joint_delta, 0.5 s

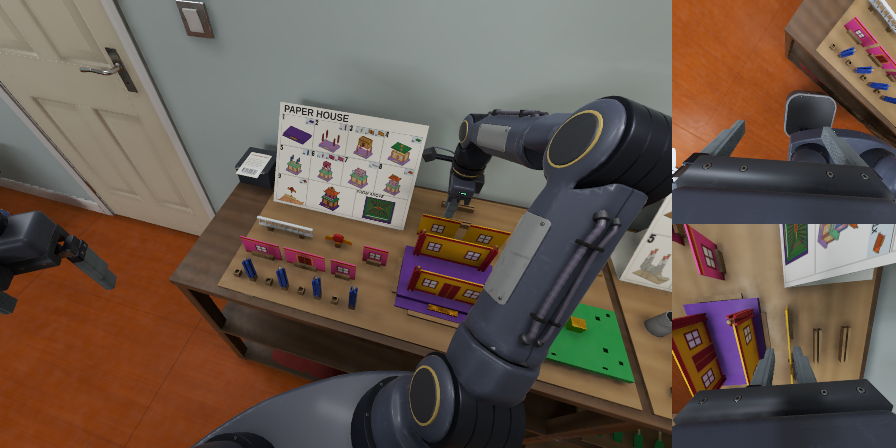R joints 23 27 -5 85 -18 60 -75, 456 -447 153, -1 0 -100, 83 -55 -1, 26. L joints -17 -8 -8 100 -21 91 9, 325 277 362, 0 0 -100, 0 -100 0, 110. Torso joints 478. Base. Camera 45 -22 726, 60 -18 -78, -29 -96 0

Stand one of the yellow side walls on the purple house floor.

R506538499485500474503500 L500499500500500501500500 B500500500
